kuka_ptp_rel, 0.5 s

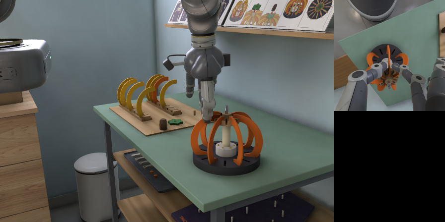R joints -11 35 -13 118 20 31 -110, 544 27 146, 6 9 -99, 21 97 10, 11, tips 0 -18 176, 30 121 161, 0 16 178, -30 118 162. Torso joints 865. Base. Camera 232 -800 414, 23 93 -29, 97 -25 -3

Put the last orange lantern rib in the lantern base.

PTP_REL {A1 -9.68, A2 -3.04, A3 -1.27, A4 0.30, A5 -2.27, A6 1.23, A7 8.03}
GRIP(10.9)
SET_index({index_x 0.0, index_y 1.1, index_z -0.9})
SET_ring({ring_x 0.0, ring_y 1.0, ring_z -1.1})
